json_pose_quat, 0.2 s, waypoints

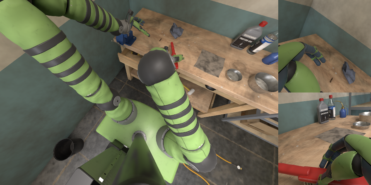R 648 58 61, 62 20 -76, 49 -85 17, 35, tips 15 20 147, 22 69 144, 6 69 144. L 590 317 253, 59 -61 -53, -69 -72 5, 118, tips 15 27 141, 23 -110 144, 6 -110 144. Camera 20 31 688, 31 18 -93, 51 -86 0
{"right": {"position": [0.648, 0.058, 0.061], "rotation": [0.009, -0.899, -0.270, -0.345], "gripper": 0.035, "thumb": [0.015, 0.020, 0.147], "index": [0.022, 0.069, 0.144], "middle": [0.006, 0.069, 0.144]}, "left": {"position": [0.590, 0.317, 0.253], "rotation": [0.202, 0.816, -0.314, 0.440], "gripper": 0.118, "thumb": [0.015, 0.027, 0.141], "index": [0.023, -0.110, 0.144], "middle": [0.006, -0.110, 0.144]}}

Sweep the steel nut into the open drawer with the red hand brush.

{"right": {"position": [0.624, 0.090, 0.061], "rotation": [0.018, -0.892, -0.292, -0.344], "gripper": 0.020, "thumb": [0.019, 0.050, 0.145], "index": [0.021, 0.048, 0.136], "middle": [0.005, 0.056, 0.138]}, "left": {"rotation": [0.201, 0.816, -0.315, 0.441]}}
